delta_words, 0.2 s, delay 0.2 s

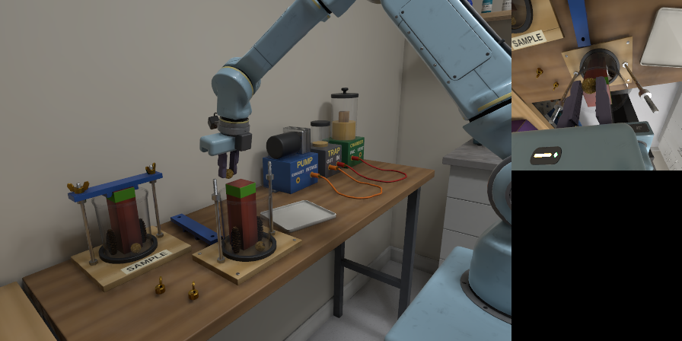R -65 215 756, -13 98 12, 69 0 72, 21. Base. Camera 406, -1 28 96, 100 4 0

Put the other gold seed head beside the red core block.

R right 1 down 9 tipaway 0 close 4 B500500500
